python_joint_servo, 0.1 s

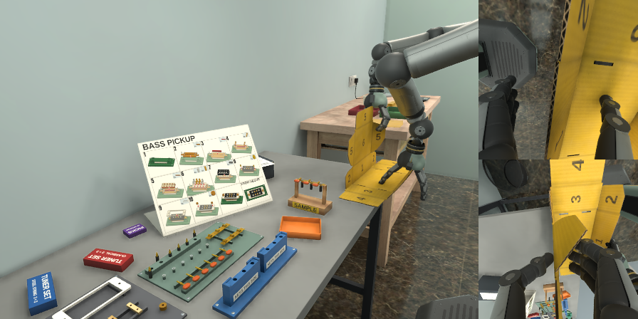R joints 83 34 -95 92 -71 4 -29, 532 -107 187, -6 25 -97, -100 3 7, 21, tips 0 -16 141, 23 23 145, 0 23 145, -23 24 145. L joints 71 14 -121 104 -59 -35 -2, 368 50 3, 15 0 -99, 99 1 15, 126, tips 0 78 144, 23 -74 147, 0 -74 147, -23 -74 147. Torso joints 860. Base. Camera 180 1351 516, 56 -77 -31, -81 -58 -4
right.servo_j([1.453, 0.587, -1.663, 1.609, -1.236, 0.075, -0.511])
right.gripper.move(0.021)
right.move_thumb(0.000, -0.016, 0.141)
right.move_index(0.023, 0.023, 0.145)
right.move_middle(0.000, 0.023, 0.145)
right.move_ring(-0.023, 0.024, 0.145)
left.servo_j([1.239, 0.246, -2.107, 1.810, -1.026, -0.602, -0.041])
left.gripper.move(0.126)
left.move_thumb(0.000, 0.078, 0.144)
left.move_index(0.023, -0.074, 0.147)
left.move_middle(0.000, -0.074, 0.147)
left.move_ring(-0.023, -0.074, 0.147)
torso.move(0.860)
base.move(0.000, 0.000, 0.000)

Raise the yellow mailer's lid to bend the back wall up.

right.servo_j([1.456, 0.583, -1.663, 1.605, -1.240, 0.076, -0.511])
right.gripper.move(0.001)
right.move_thumb(0.000, -0.004, 0.137)
right.move_index(0.023, 0.015, 0.144)
right.move_middle(0.000, 0.014, 0.143)
right.move_ring(-0.023, 0.015, 0.143)
left.servo_j([1.226, 0.244, -2.102, 1.757, -1.018, -0.506, -0.093])
left.gripper.move(0.119)
left.move_thumb(0.000, 0.049, 0.152)
left.move_middle(0.000, -0.073, 0.147)
left.move_ring(-0.023, -0.073, 0.147)
